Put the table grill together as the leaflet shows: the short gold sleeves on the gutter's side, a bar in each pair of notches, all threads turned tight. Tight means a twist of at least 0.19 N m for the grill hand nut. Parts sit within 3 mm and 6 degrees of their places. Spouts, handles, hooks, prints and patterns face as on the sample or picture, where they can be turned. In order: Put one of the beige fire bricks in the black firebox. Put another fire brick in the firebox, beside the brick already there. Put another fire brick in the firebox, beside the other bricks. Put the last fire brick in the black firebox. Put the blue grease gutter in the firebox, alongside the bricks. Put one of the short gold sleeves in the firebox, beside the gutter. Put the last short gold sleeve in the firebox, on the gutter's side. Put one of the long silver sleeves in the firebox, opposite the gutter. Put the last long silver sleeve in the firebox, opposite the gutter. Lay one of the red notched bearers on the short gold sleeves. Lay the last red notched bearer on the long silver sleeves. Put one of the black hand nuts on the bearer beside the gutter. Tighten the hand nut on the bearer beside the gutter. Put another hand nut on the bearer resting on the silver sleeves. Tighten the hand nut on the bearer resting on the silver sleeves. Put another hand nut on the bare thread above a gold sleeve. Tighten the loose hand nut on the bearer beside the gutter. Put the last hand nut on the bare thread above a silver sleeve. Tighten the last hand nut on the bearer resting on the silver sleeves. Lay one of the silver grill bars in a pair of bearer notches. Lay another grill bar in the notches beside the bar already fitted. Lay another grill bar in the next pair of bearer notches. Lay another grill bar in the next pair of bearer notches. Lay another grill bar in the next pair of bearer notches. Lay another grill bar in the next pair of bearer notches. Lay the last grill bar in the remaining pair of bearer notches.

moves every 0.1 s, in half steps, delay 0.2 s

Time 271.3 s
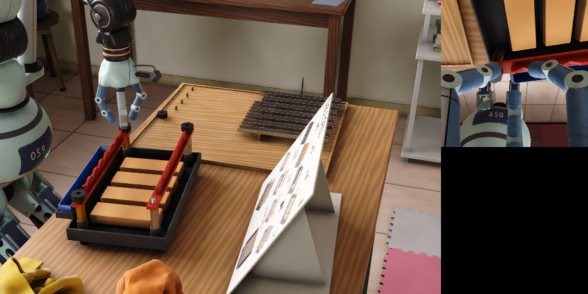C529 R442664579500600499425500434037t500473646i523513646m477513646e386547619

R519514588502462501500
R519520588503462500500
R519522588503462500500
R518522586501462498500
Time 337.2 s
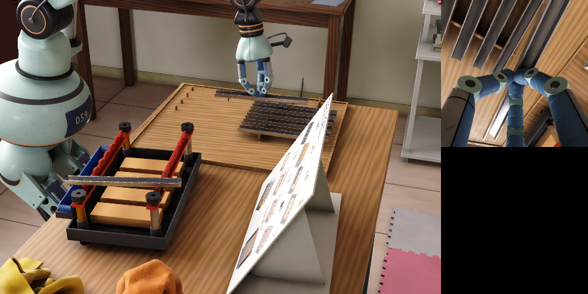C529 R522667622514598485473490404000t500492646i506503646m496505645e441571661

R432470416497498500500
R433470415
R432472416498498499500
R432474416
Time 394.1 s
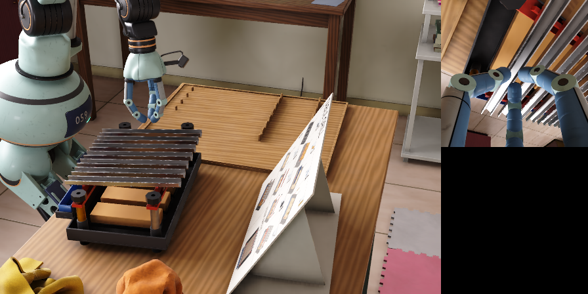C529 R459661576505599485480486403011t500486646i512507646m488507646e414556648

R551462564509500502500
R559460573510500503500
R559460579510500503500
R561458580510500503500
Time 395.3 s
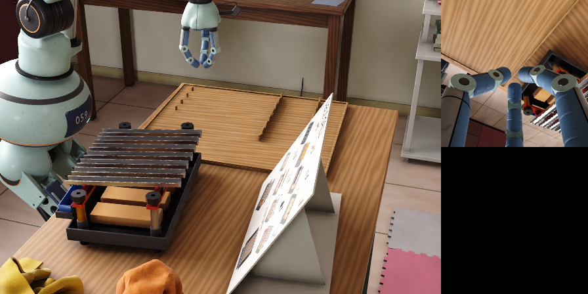C529 R488643615500600499480499402011t500486646i512507646m488507646e419554661

hold
hold
hold
hold
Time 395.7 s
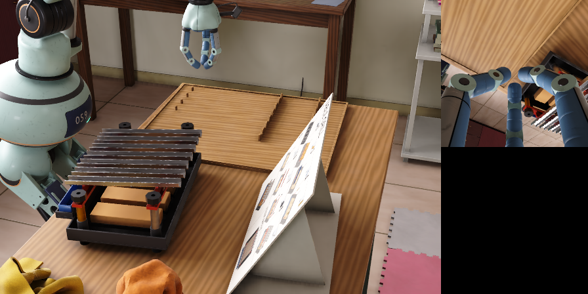C529 R488644615501600500480500402011t500486646i512507646m488507646e419554661

hold
hold
hold
hold
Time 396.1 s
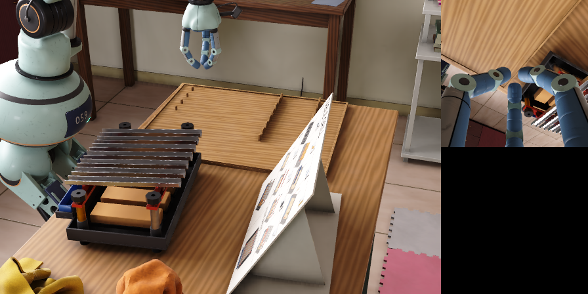C529 R488644615501600500480500402011t500486646i512507646m488507646e419554661

hold
hold
hold
hold
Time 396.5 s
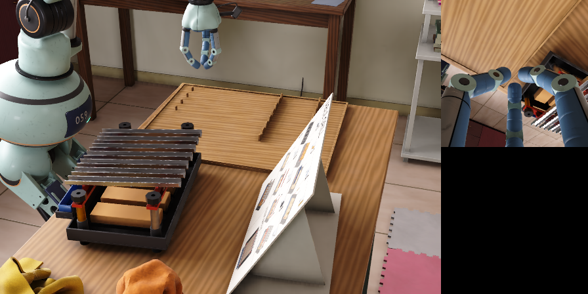C529 R488644615501600500480500402011t500486646i512507646m488507646e419554661

done
